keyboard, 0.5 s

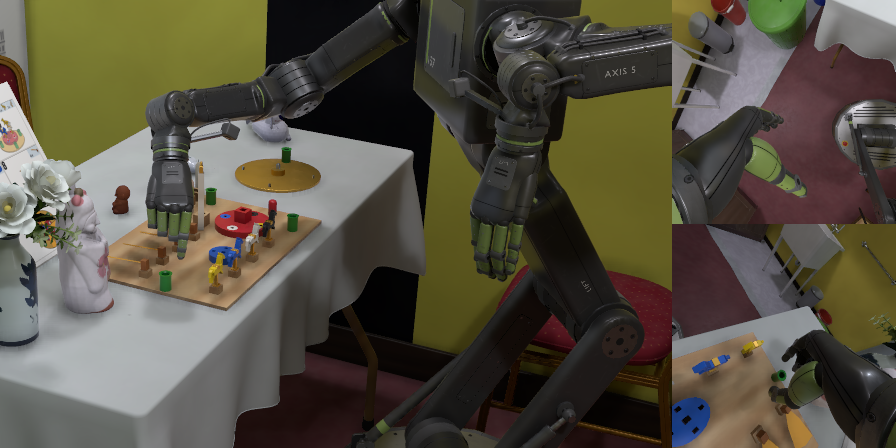R -216 811 1706, 0 100 0, 14 0 -99, 29, tips 15 17 124, 15 77 125, 6 44 74, -10 40 66, -22 39 60. L 264 607 1357, 38 82 42, 54 -57 62, 96, tips 15 12 123, 21 -106 124, 4 -106 125, -13 -107 122, -28 -104 102. Base. Camera 1635, 2 41 91, 100 -6 0

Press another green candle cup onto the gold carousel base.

R> a20 f20 s21
